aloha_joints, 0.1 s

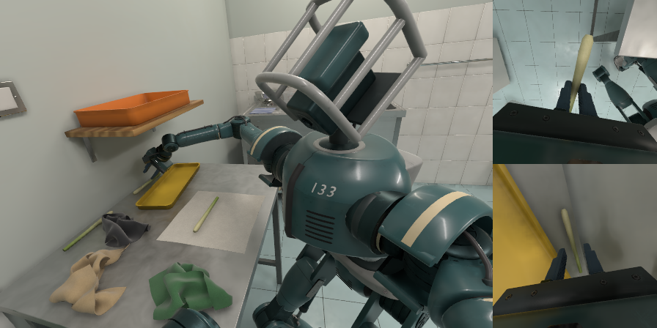R joints 72 99 -75 89 64 -50 -46, 430 -701 897, 54 -46 -70, 52 -47 71, 33. L joints 85 53 -72 114 94 -105 12, 408 219 906, 0 0 -100, -76 -65 0, 15. Torso joints 271. Base. Camera 382 339 1330, -34 -84 -42, -90 42 -10
[1.491, 0.922, -1.249, 1.996, 1.634, -1.825, 0.207, 0.13, 1.251, 1.723, -1.314, 1.561, 1.112, -0.868, -0.803, 0.30, 0.271, 0.000, 0.000, 0.000]

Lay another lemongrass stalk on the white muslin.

[1.492, 0.922, -1.249, 1.995, 1.634, -1.825, 0.207, 0.09, 1.250, 1.697, -1.303, 1.489, 1.152, -0.862, -0.869, 0.30, 0.271, 0.000, 0.000, 0.000]
